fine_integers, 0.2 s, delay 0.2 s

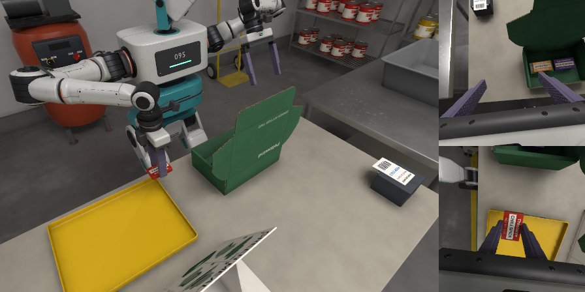R 430 -287 135, 0 -1 -100, 100 -5 0, 44. L 394 227 280, 46 0 -89, 0 -100 0, 128. Base. Camera 999 -524 734, -58 49 -65, 64 76 1
42955,-28716,13545,22703,21562,-149,4384,39385,22709,27979,-30490,3,-7413,12781,0,0,0

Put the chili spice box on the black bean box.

44725,-17694,14047,22509,21846,-39,3407,39372,22716,27956,-30508,3,-7410,12781,6,2,0
